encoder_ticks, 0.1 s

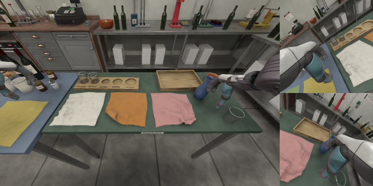R joints 115 88 -84 138 56 -73 68, 568 -376 958, 0 1 -100, 98 -22 0, 93, tips 22 1 153, 34 114 155, 9 115 155. L joints 114 101 -76 123 80 -61 25, 564 530 1020, 0 0 -100, -100 1 0, 72, tips 22 -12 153, 34 -104 155, 9 -104 155. Torso joints 381. Base. Head 0 46. Camera 234 0 1332, 70 0 -72, 0 -100 0
3354,3046,1094,3613,2686,1213,2817,93,22,1,153,34,114,155,9,115,155,3346,3195,1186,3446,2961,1351,2338,72,22,-12,153,34,-104,155,9,-104,155,381,0,0,2048,2049,2570

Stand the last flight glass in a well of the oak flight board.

3338,3128,1105,3605,2705,1258,2764,93,22,1,153,34,114,154,9,115,155,3345,3194,1186,3446,2960,1350,2338,72,22,-11,153,33,-104,155,9,-104,155,381,0,0,2048,2048,2570
